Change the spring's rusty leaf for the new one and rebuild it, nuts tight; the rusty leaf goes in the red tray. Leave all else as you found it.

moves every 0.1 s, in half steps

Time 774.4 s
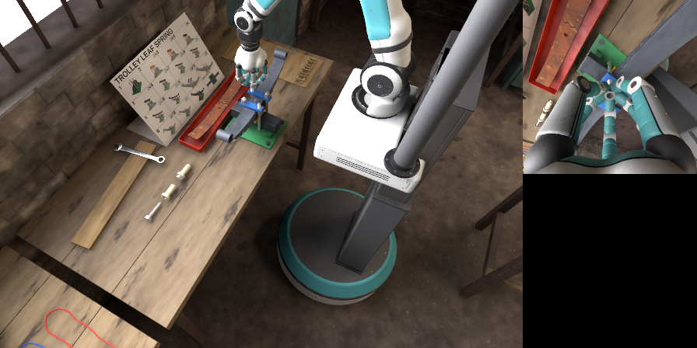C557 R487717488500600500572499431013t500485645i515495646m509512646r492511645l487496645e546578454

R504498501501502502500
hold
hold
hold
hold
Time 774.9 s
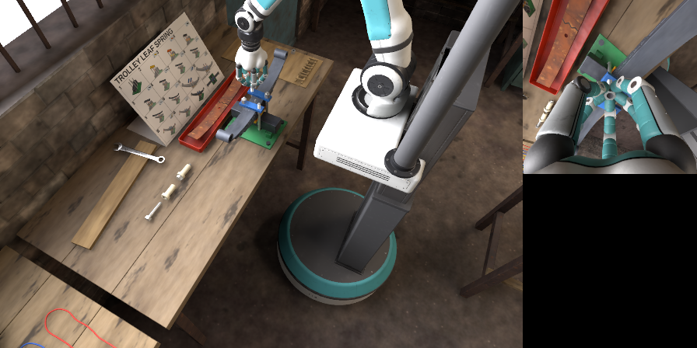C557 R487717488500600500572500431013t500485645i515495646m509512646r492511645l487496645e547578454

hold
R503500503
hold
hold
Ri486506492m495487493l511502494
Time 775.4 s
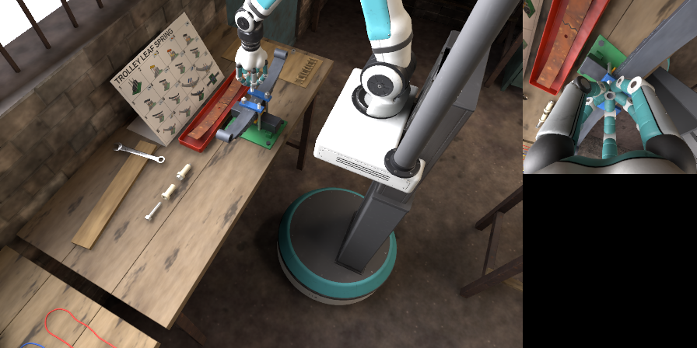C557 R487717488500600500572500430013t500485645i515495646m509512646r492511645l487496645e546578455

hold
hold
R504504499
R503508497
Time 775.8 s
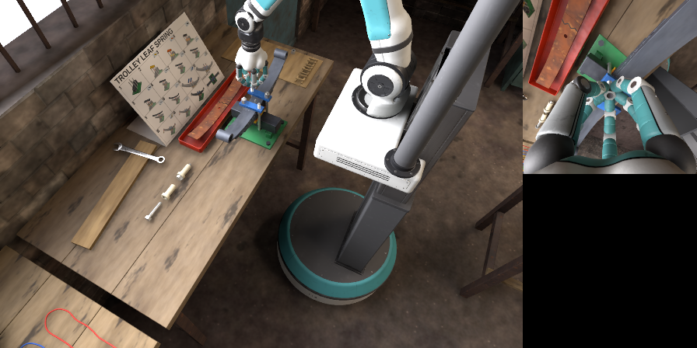C557 R487718488500600500572500430013t500485645i515495646m509512646r492511645l487495645e546578455

R504512499
R502512499
R503508501
hold
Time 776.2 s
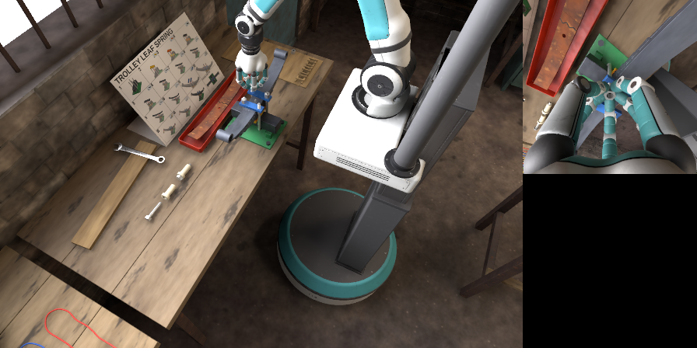C557 R487720488500600500572500431013t500485645i515495646m509512646r492511645l487495645e544579456

hold
Rt501509495i486506491r505492495l511503494
hold
R504504501
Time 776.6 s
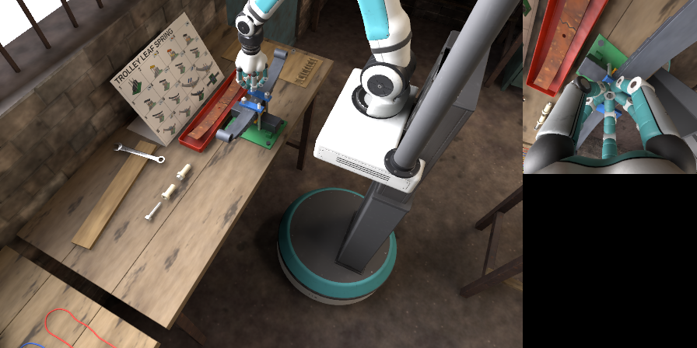C557 R487720488500600500572500431013t500485645i515495646m509512646r491511645l487495645e544579456

R504510501
R503514501
R503512501
hold
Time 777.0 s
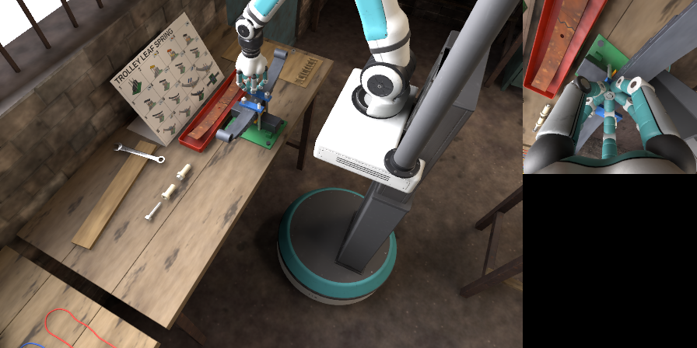C557 R487723488500600500572500431013t500485645i514495645m509512646r491511645l487495645e543580457

R504500501
hold
hold
R505500502500544500500
R505500502500588500500
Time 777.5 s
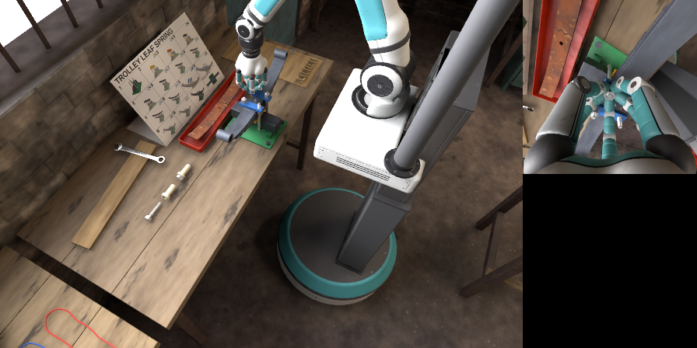C557 R487723488500600500555500416013t500485645i514495645m509512646r491511645l486495645e543580457

R505500502500604500500t501509495i486505492m494488492r507492494l512503493
R505500502500606500500
R505500502500604500500
R505500502500604500500
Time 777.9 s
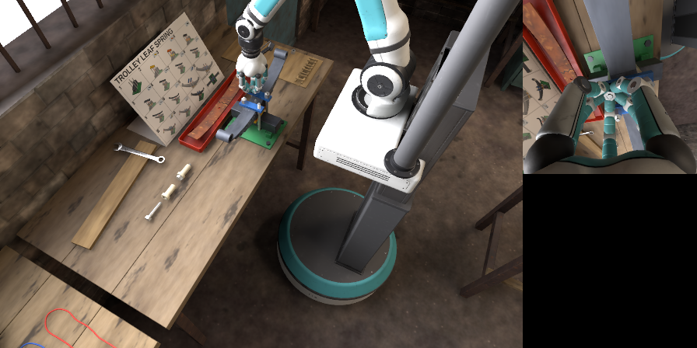C557 R487723488500600500479500402013t500486645i514495645m509512646r491512645l486496645e543580457

R505500502500606500500
R505500502500606500500
R505500502498606501500
R505500502498606501500
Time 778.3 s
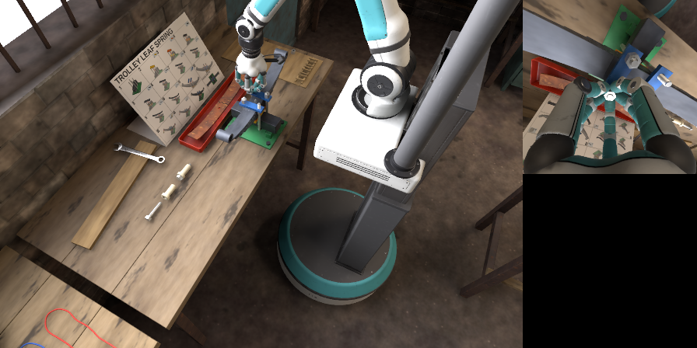C557 R487723488499600500415499447013t500486645i514495645m509512646r492512645l487496645e543580457

R505500502500604500500
R504500501499604498500
R504500501499606498500
R505500502500606500500t501508495i487505492r505490494l511501493
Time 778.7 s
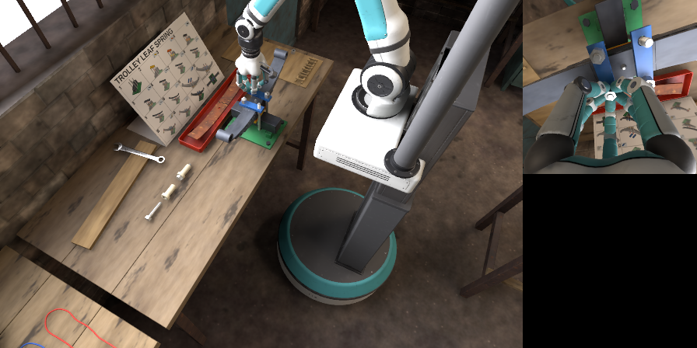C557 R487723488500600500403500523013t500486645i514495646m509512646r492512645l487496645e542581457

R505500502500606500500
R505500502500606500500
R505500502500604500500
R504498501500604500500
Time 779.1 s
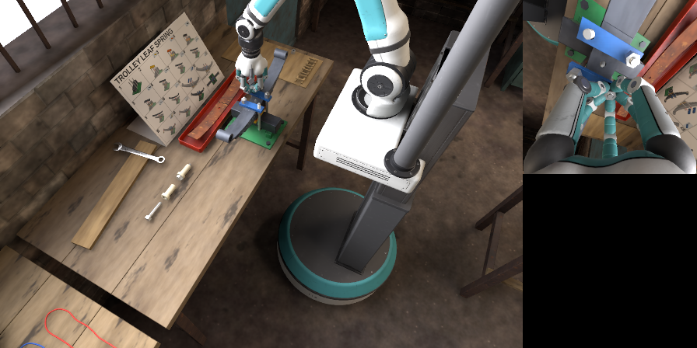C557 R487723488500600500448500585013t500485645i515495646m509512645r492511645l487496645e542581457

R504498501500606500500
R505500502500606500500
R505498502500606500500
R504498501500606500500t501509495i486507491r504492495l510502494
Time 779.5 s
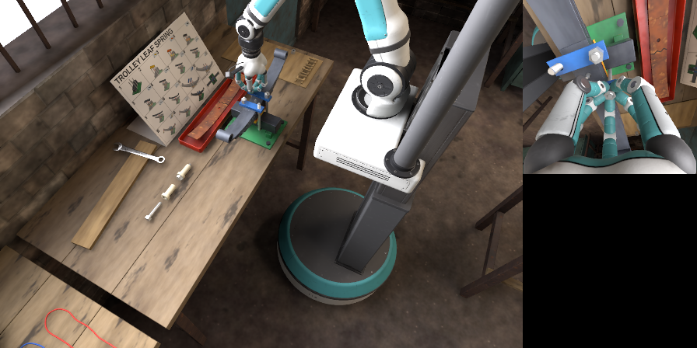C557 R487723488500600500525500597013t500485645i515494646m509511645r492511645l487495645e542581457

R504500501500604500500
R505498502500604500500
R505498502500606500500
R504500501500606500500t501509495
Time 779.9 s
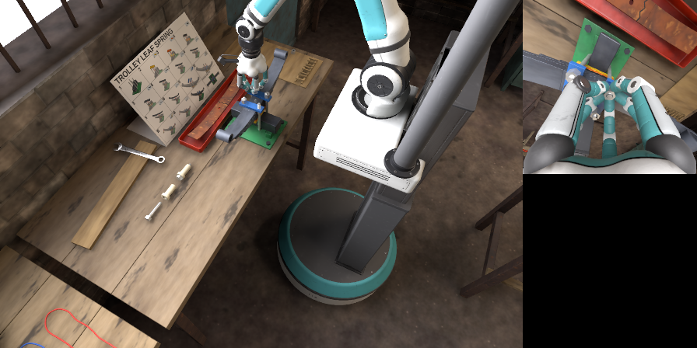C557 R487723488500600500587500550013t500485645i515495645m509511645r491510645l487495645e542581457

R504498501500598500500t501509495l511503494
R505498502500588500500t501510495
R503500503500562500500
R503498503500528500500t501510495i486506491r506493495
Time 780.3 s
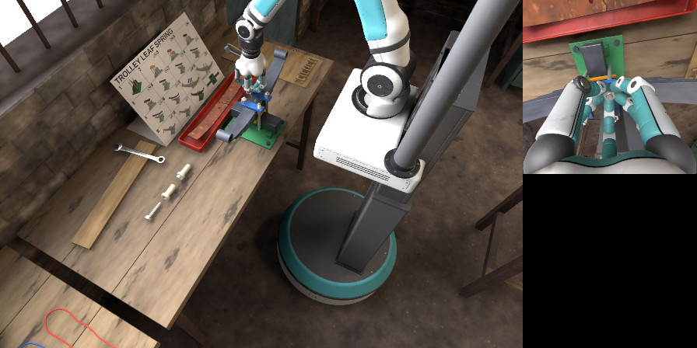C557 R487723488500600500600500498013t500485645i514495645m508512645r491510645l486495645e542581457

hold
hold
R503498501
hold
hold
hold
R503498501
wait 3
Rt501509496i487505493m495489494r506493496l510503495
R505498502500498500500t500504498i494502497m498495498r503497498l505502498
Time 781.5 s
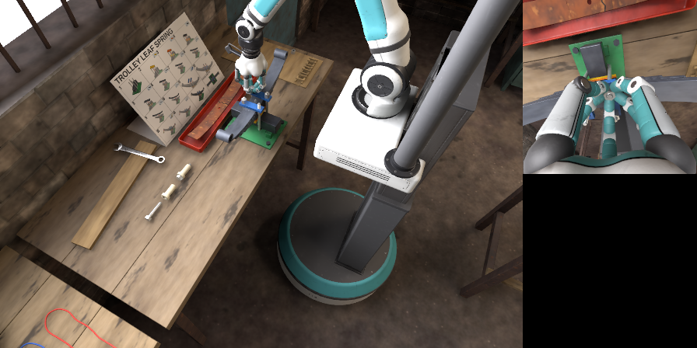C557 R487723488500600500600500497013t500485646i514495645m508512645r491511645l486495645e542581457

R505500502500496500500t500499500i501500500m500500499r500500499l500499500
Rm500500499r500500499
R505500502500498500500m501500500r500501500l499500500
R503500501500490500500t500499499i501500499m501501500r500501500l499500499
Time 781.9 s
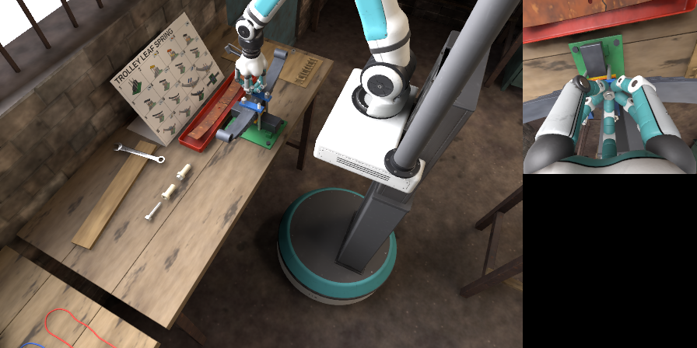C557 R487723488500600500600500500016t500483646i516494646m509513645r490512645l485494646e542581457

R503500501500454500500t500498499i502500499m502502500r499502500l498500499
R503498501500416500500t500496500i505499500m503504500r497504500l496499500
R504498501500400500500i503499500m502503500r497504500l496499500
R504498501500396500500r499503500
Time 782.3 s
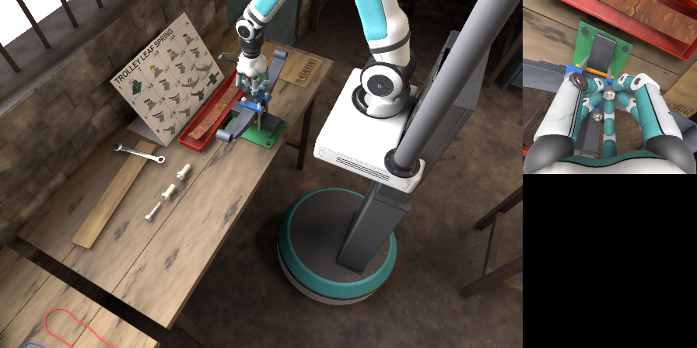C557 R487723488500600500581500558024t500479646i519494645m511516645r487515645l481493645e542581457

R503498501500396500500i501499501m501502501r499502501
R501498502500398500500t500498500i502499501m502502501r500502501l498500501
R502498499500398500500r499502501l498500501
R502500499498396501500t500498501i502500501
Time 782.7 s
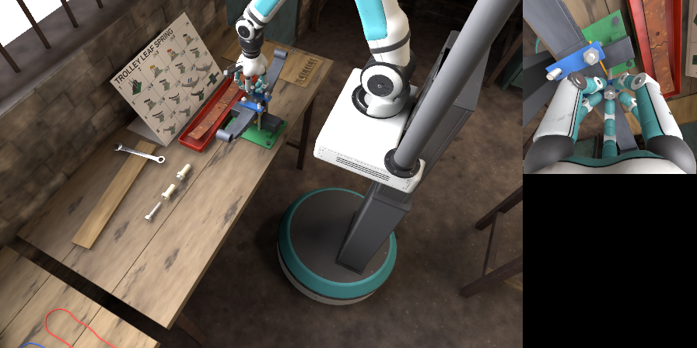C557 R487723488500600500516500599028t500478646i521493646m513518646r487517646l479493646e542581457

R503498501498396501500
R503498501500396500500
R503498501500396500500r500501500
R502500499500398500500m500501500
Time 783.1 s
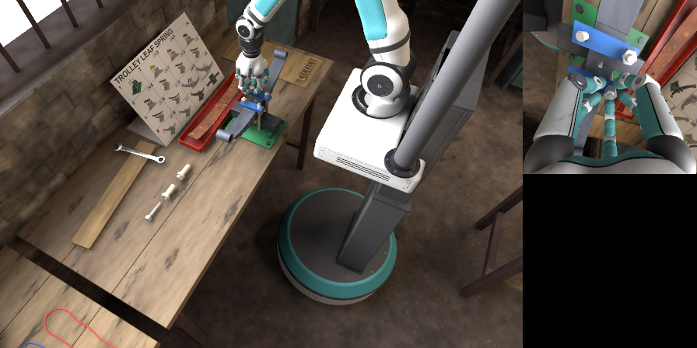C557 R487723488500600500441500581030t500477647i522493646m513518646r487518646l479493646e542581457

R502500499500398500500
R504498499500396500500
R503498501500396500500
R503498501500396500500
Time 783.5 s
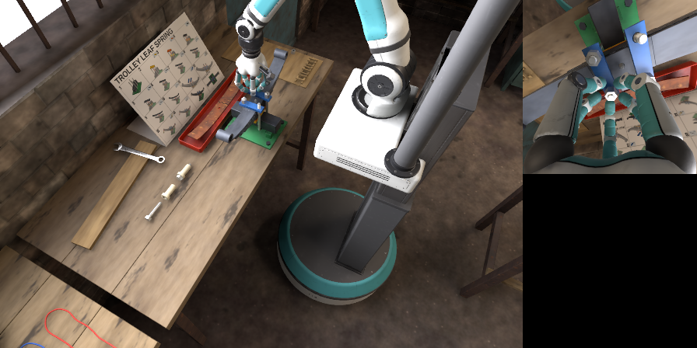C557 R487723488500600500401500514030t500477647i522493646m513519646r487519646l479493646e542581457

R503498501500398500500
R503498501500398500500
R503498501500396500500
R502498499500396500500
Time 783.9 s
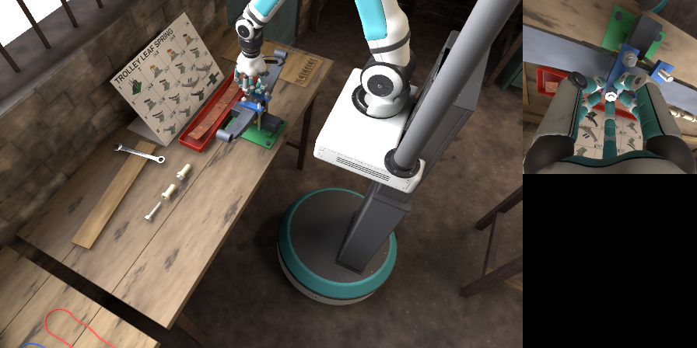C557 R487723488500600500420500440030t500477647i522493646m513519646r487519646l479493646e542581457

R502500499501398502500
R504500501501398502500
R504498501500396500500
R502498499500396500500
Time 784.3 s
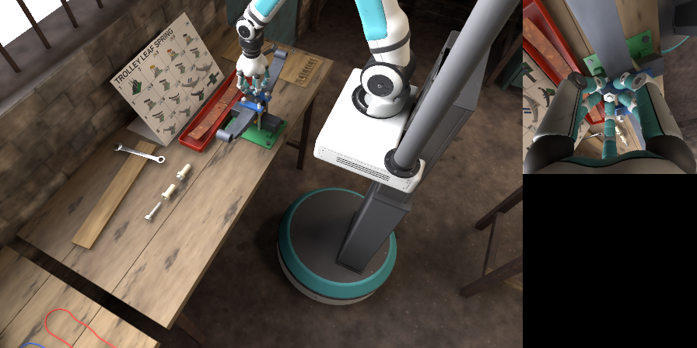C557 R487723488500600500486500401030t500477647i522493646m513519646r487519646l479493646e542581457

R502498499500398500500
R503498501500406500500
R503498501500418500500
R503498501500450500500
